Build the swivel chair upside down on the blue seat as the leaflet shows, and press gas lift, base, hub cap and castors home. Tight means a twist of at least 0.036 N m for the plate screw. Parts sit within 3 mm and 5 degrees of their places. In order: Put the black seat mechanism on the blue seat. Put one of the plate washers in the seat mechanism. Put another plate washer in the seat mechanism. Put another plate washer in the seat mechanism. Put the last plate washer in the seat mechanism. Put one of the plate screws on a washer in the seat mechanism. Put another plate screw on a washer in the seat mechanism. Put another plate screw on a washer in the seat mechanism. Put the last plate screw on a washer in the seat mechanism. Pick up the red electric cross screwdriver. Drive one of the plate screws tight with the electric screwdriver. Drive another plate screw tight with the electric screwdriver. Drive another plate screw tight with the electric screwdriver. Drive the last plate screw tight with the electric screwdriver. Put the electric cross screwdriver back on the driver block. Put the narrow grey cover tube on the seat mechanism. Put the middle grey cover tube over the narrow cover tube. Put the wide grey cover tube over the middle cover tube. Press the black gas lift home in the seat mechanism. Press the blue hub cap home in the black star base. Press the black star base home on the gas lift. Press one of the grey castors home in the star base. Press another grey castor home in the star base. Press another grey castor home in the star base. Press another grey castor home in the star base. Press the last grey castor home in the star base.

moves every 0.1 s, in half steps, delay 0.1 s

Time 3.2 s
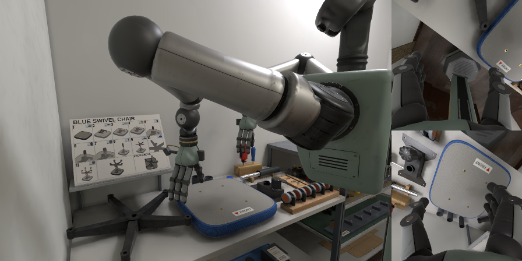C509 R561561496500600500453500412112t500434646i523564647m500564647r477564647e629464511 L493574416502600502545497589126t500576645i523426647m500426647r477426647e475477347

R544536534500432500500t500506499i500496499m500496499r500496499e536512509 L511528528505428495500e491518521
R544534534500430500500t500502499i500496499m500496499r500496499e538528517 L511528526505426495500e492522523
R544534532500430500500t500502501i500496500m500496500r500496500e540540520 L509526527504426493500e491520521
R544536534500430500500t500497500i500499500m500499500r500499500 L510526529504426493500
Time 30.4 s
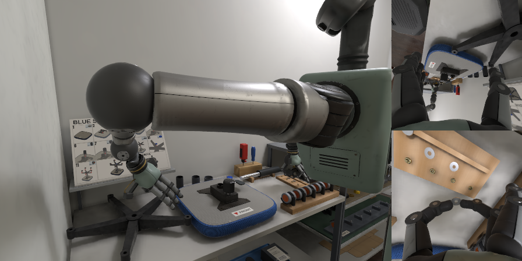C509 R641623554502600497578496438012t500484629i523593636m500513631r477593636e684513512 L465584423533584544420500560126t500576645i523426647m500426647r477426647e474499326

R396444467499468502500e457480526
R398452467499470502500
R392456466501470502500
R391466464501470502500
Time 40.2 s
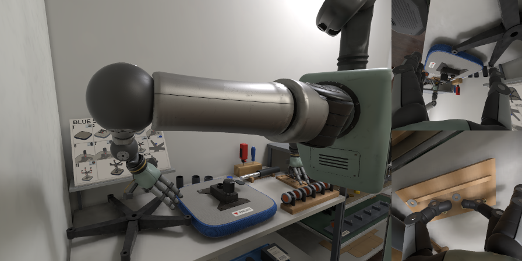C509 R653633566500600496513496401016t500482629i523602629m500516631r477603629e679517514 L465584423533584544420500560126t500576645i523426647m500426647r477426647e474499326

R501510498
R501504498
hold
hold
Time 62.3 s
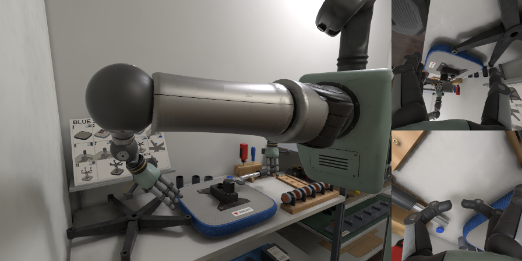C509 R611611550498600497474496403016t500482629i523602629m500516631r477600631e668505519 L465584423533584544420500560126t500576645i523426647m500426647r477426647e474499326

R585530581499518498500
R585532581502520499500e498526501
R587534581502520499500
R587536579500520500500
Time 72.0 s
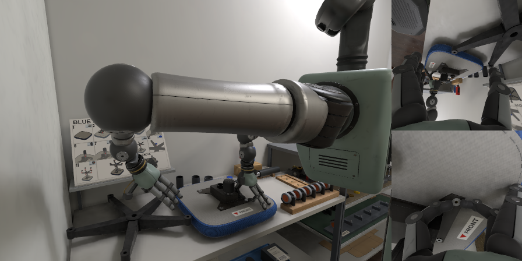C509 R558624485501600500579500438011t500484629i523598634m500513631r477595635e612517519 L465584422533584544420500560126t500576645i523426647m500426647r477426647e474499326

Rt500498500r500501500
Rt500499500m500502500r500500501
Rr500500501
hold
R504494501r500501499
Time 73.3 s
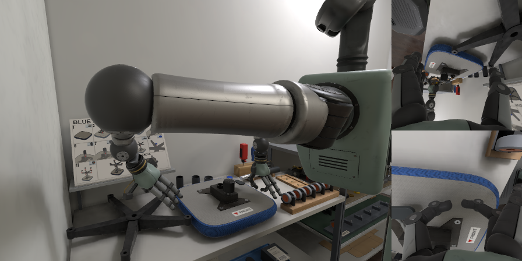C509 R579617500500600500557500418015t500482629i523601631m500516631r477602629e636512524 L465584423533584544420500560126t500576645i523426647m500426647r477426647e474500326

R603488568499540498500
R603492568499540498500
R601494569502540499500
R599496571502540499500
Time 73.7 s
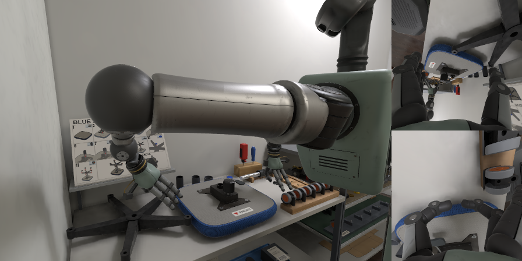C509 R601615515500600500530500404015t500482629i523603629m500516631r477603629e664511521 L465584423533584544420500560126t500576645i523426647m500426647r477426647e474500326

R599498569500538500500
R600500567500538500500
R600502567502540499500
R601504569501540498500
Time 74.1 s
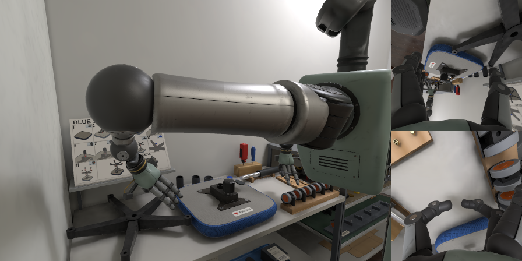C509 R623615531500600500500500400015t500482629i523603629m500516631r477603629e685512511 L465584423533584544420500560126t500576645i523426647m500426647r477426647e474500326

R598508565499538498500
R591518563500536500500
R581528555502532499500
R561540542502524499500
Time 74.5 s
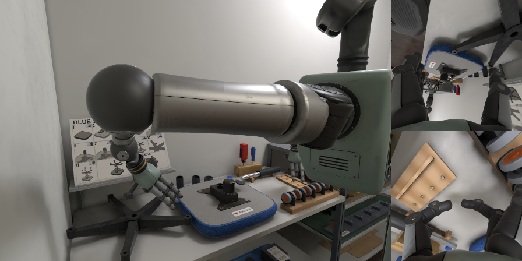C509 R644618546500600500471500404015t500482629i523603629m500516631r477603629e694512505 L465584423533584544420500560126t500576645i523426647m500426647r477426647e474500326

R540548527502516499500
R520542511502508499500
R506530500
R499514498
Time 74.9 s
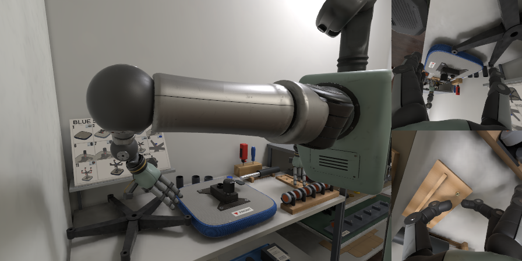C509 R652627551500600500462500408015t500482629i523603629m500516631r477603629e693513505 L465584423533584544420500560126t500576645i523426647m500426647r477426647e474500326

R499504498
hold
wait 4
R499496496
hold
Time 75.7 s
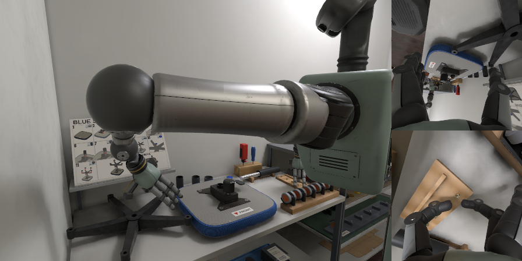C509 R652629551500600500462500408015t500482629i523603629m500516631r477603629e692514506 L465584423533584544420500560126t500576645i523426647m500426647r477426647e474500326

R499498498
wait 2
R501504498
R501510498
R501512498
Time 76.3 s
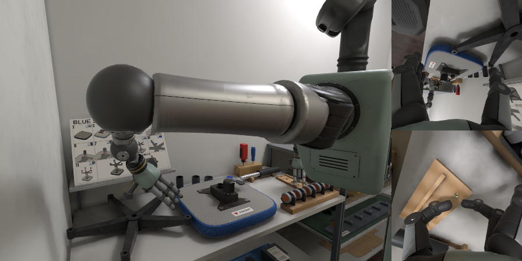C509 R651629551500600500462500408015t500482629i523603629m500516631r477603629e692514506 L465584423533584544420500560126t500576645i523426647m500426647r477426647e474500326

R499510498
R499512498e488496511
R500514500
R500510500
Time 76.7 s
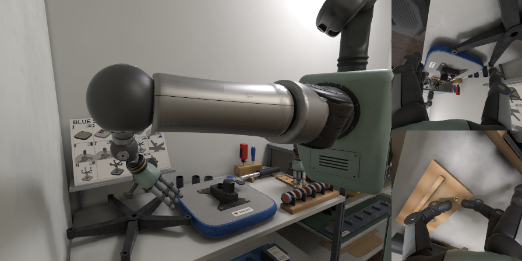C509 R652632550500600500462500408015t500482629i523603629m500516631r477603629e691514507 L465584423533584544420500560126t500576645i523426647m500426647r477426647e474499326

R501508498
hold
hold
hold
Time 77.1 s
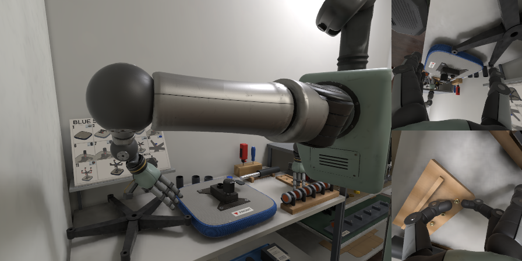C509 R651634551500600500462500408015t500482629i523603629m500516631r477603629e689514508 L465584423533584544420500560126t500576645i523426647m500426647r477426647e474499326

Rt500503500m500496500
Rt500505500m500495500
Rm500495500
Rt500504500m500495500
Rt500504500m500495500
Rm500495500
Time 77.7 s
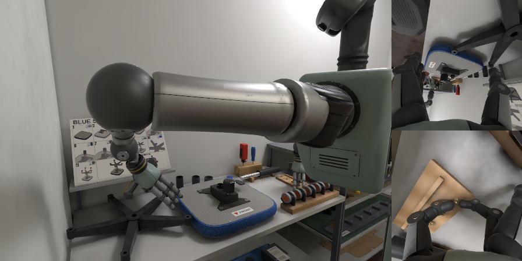C509 R651634551500600500462500408006t500487629i523603629m500510631r477603629e689514508 L465584423533584544420500560126t500576645i523426647m500426647r477426647e474499326

Rt500500499i500499501m500497498
Rt500500498i500495504m500496497r500497502
Ri500494505r500496504
Ri500494505m500498498r500496504
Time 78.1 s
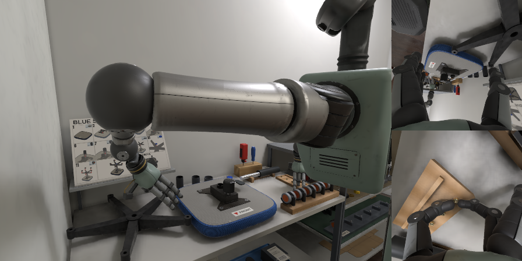C509 R651634551500600500462500408005t500487629i523601630m500509631r477602630e689514508 L465584423533584544420500560126t500576645i523426647m500426647r477426647e474499326

Rt500502499i500495504r500494505
Ri500494504r500496503
hold
hold
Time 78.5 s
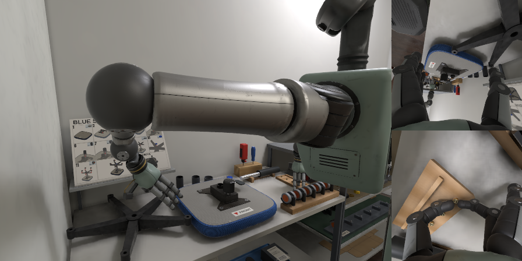C509 R651634551500600500462500408005t500486629i523594636m500509630r477594636e689514508 L465584423533584544420500560126t500576645i523426647m500426647r477426647e474499326

R499496498
R499490498
R499484498
R488476495
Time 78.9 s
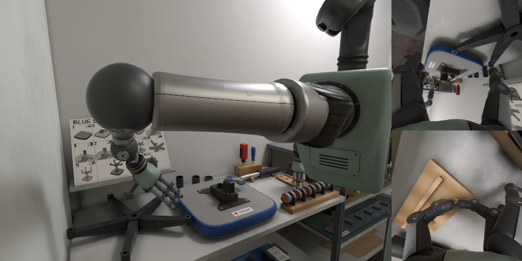C509 R651634551500600500462500408005t500486629i523591637m500509630r477591638e690514508 L465584423533584544420500560126t500576645i523426647m500426647r477426647e474499326

R471466491500496500500
R449454487500492500500
R427444480500490500500
R409440476500488500500
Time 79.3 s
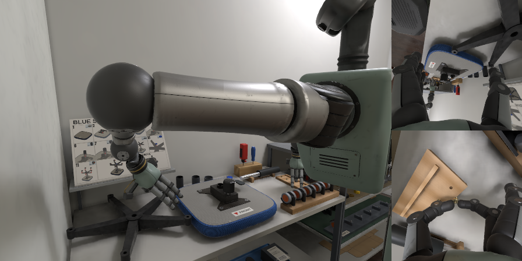C509 R645627549500600500464500407005t500486629i523591637m500509630r477591638e690513507 L465584423533584544420500560126t500576645i523426647m500426647r477426647e474499326

R400438473499488498500
R397440471499488498500
R393444472500486500500
R392452473498486501500e427482538
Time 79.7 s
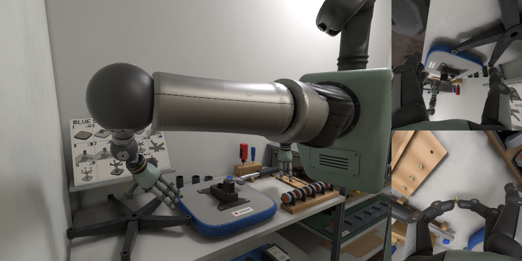C509 R624613543501600501473501404005t500486629i523591637m500509630r477591638e682511513 L465584423533584544420500560126t500576645i523426647m500426647r477426647e474499326

R391458471498488501500e415476537
R389458469500488500500e410478534
R384460468500486500500e400474530
R387464470498486501500e395468524
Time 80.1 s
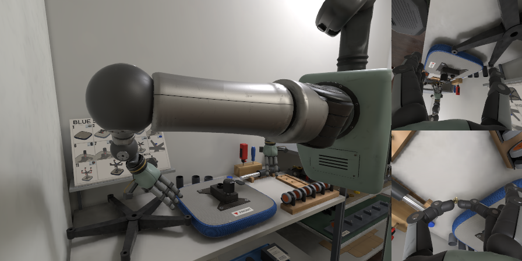C509 R599604537500600500483501401005t500486629i523591637m500509630r477591638e665507520 L465584423533584544420500560126t500576645i523426647m500426647r477426647e474499326

R389466471498486501500e390458514
R389470469500486500500e386464507
R384476468501486502500e384476499
R384482468501488502500
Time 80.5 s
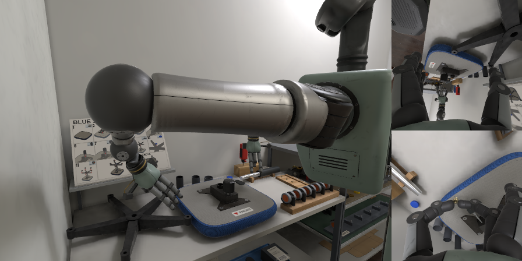C509 R574596530501600500494500400005t500486629i523591637m500509630r477591638e641499523 L465584423533584544420500560126t500576645i523426647m500426647r477426647e474499326

R382486469501488502500e379484482
R384488468500486500500e376476470
R382488469500486500500e376488462
R385494470501486502500e383502456
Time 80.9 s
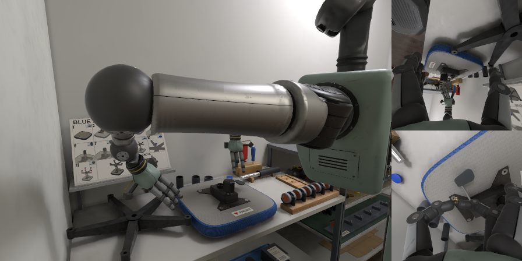C509 R547593523501600500504500400005t500487629i523591637m500509630r477591638e615494519 L465584423533584544420500560126t500576645i523426647m500426647r477426647e474500326

R385504470501486502500
R387510470501488502500
R390520469501488502500
R403534476501488502500
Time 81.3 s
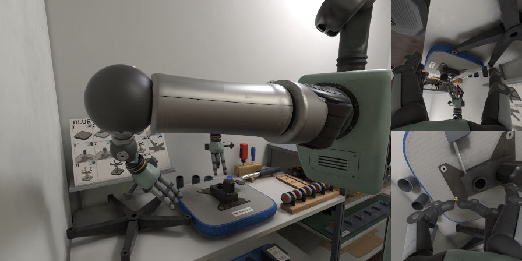C509 R521594516501600500514500401005t500487629i523591637m500509630r477591638e590496508 L465584422533584544420500560126t500576645i523426647m500426647r477426647e474500326

R423554481501490502500
R451570488
R478578493501498502500
R496568499
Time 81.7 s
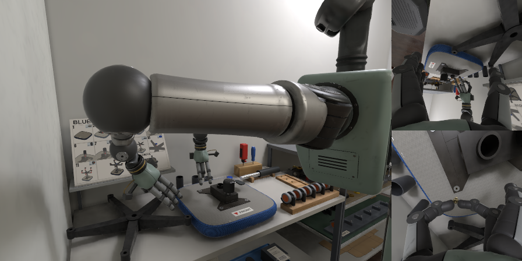C509 R503605511501600499521499402005t500487629i523591637m500509630r477591638e571508492 L465584422533584544420500560126t500576645i523426647m500426647r477426647e474500326

R502548501
R504526501
hold
R504500499
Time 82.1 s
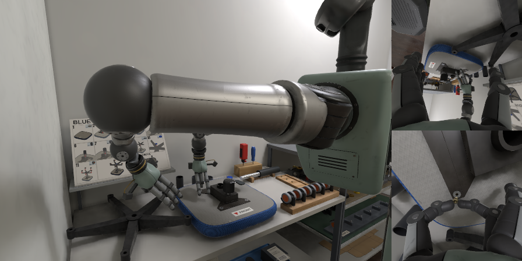C509 R502617512500600499521499402005t500487629i523591637m500509630r477591638e568517487 L465584423533584544420500560126t500576645i523426647m500426647r477426647e474499326

hold
Rt500503499i500499501m500498500
hold
R506498498
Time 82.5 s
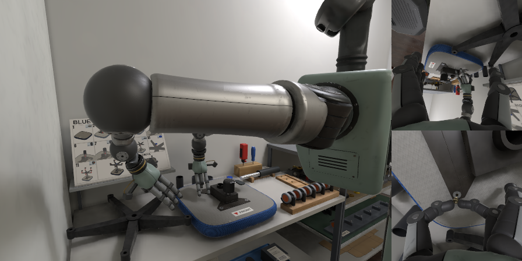C509 R502617512500600500521500402005t500487629i523591638m500509631r477591638e568517487 L465584422533584544420500560126t500576645i523426647m500426647r477426647e474500326

R508498500m500496498
hold
hold
R506498498
